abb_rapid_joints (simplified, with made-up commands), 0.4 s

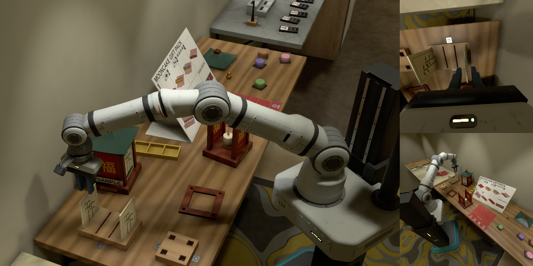R joints 29 56 50 -1 73 117, 691 -349 168, 0 -1 -100, 57 -82 1, 22. Torso joints 513. Base. Camera 1015 732 1242, -44 -65 -62, -83 56 1
MoveAbsJ [28.7,56.1,50.4,-0.6,73.0,116.8], v10, fine, tool0;
g_MoveTo 22.1;
Set_torso [513.1];
Set_base [0.0,0.0,0.0];

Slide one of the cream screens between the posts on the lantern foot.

MoveAbsJ [28.7,56.0,52.5,-0.9,70.4,117.3], v30, fine, tool0;
Set_base [-0.1,0.0,0.0];
